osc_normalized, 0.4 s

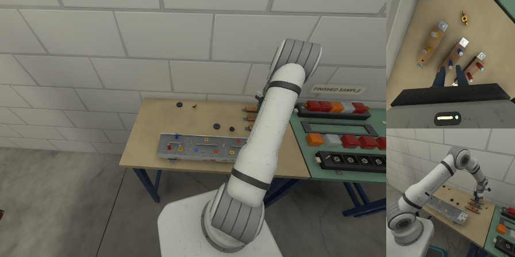R 527 -416 74, 0 0 -100, -94 -35 0, 26. Base. Head -15 52. Camera -4 130 747, 60 -17 -78, -27 -96 0

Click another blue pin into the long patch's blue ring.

[0.005, -0.001, -0.184, 0.000, 0.000, 0.000, 0.54, 0.000, 0.000, 0.000, 0.000, 0.000]
